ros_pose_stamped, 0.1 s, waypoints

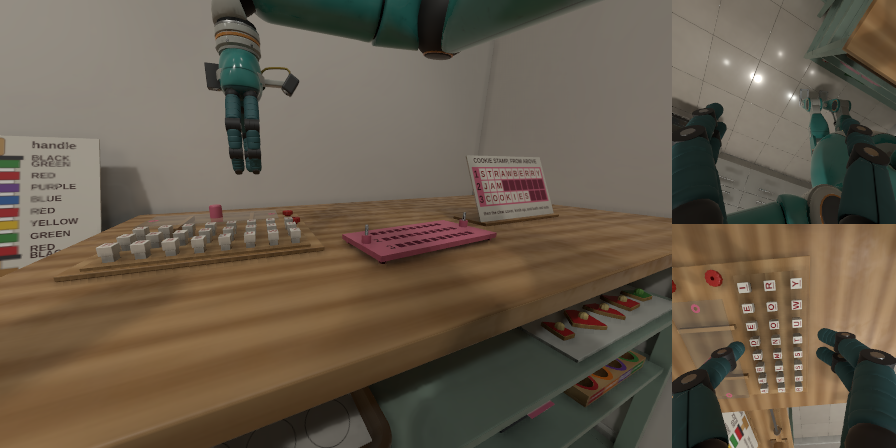R 521 -236 143, 0 0 -100, -88 48 0, 81, tips 0 -53 146, 12 45 147, -12 45 147. L 289 331 258, 0 0 -100, 0 -100 0, 126, tips 0 75 145, 12 -74 147, -12 -74 147. Base. Head -46 14. Camera 163 -67 135, 68 -70 -24, -72 -70 0
right_pose: {position: {x: 0.5205, y: -0.2362, z: 0.1432}, orientation: {x: -0.511, y: 0.860, z: 0.000, w: 0.001}}
right_gripper: {position: 0.0810}
right_thumb: {thumb_x: 0.0000, thumb_y: -0.0533, thumb_z: 0.1457}
right_index: {index_x: 0.0115, index_y: 0.0448, index_z: 0.1467}
right_middle: {middle_x: -0.0115, middle_y: 0.0448, middle_z: 0.1467}
left_pose: {position: {x: 0.2886, y: 0.3314, z: 0.2579}, orientation: {x: 1.000, y: 0.000, z: 0.001, w: 0.000}}
left_gripper: {position: 0.1261}
left_thumb: {thumb_x: 0.0000, thumb_y: 0.0751, thumb_z: 0.1454}
left_index: {index_x: 0.0115, index_y: -0.0741, index_z: 0.1465}
left_middle: {middle_x: -0.0115, middle_y: -0.0741, middle_z: 0.1465}
base: {forward: 0.0000, left: 0.0000, turn_left: 0.000}
head: {pan: -0.800, tilt: 0.245}

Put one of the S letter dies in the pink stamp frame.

right_pose: {position: {x: 0.5317, y: -0.2477, z: 0.1332}, orientation: {x: -0.520, y: 0.854, z: -0.003, w: 0.003}}
right_gripper: {position: 0.0698}
right_thumb: {thumb_x: 0.0000, thumb_y: -0.0443, thumb_z: 0.1457}
right_index: {index_x: 0.0115, index_y: 0.0408, index_z: 0.1467}
right_middle: {middle_x: -0.0115, middle_y: 0.0408, middle_z: 0.1467}
left_pose: {position: {x: 0.2886, y: 0.3316, z: 0.2578}, orientation: {x: 1.000, y: 0.001, z: 0.000, w: 0.000}}
base: {forward: 0.0002, left: 0.0001, turn_left: 0.001}
head: {pan: -0.788, tilt: 0.243}
